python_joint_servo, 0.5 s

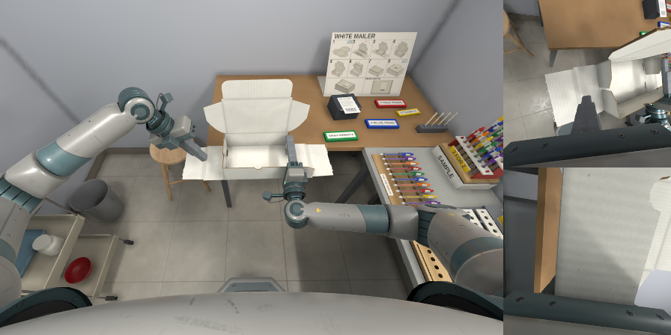R joints 35 35 -88 111 -55 -81 10, 615 -138 949, 100 -1 0, 0 0 100, 66. L joints 46 44 -51 112 74 -81 54, 558 158 966, 7 -43 -90, -3 -90 43, 0. Torso joints 825. Base. Head -1 56. Camera 126 -1 1538, 56 -1 -83, -1 -100 0
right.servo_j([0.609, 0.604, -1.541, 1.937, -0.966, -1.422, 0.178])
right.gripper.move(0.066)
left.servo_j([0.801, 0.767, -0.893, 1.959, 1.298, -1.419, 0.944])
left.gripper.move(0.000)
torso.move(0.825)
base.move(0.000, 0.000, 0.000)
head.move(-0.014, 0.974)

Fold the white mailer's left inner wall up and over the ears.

right.servo_j([0.609, 0.604, -1.541, 1.936, -0.965, -1.421, 0.181])
right.gripper.move(0.056)
left.servo_j([0.595, 0.933, -0.696, 1.607, 1.780, -1.277, 0.325])
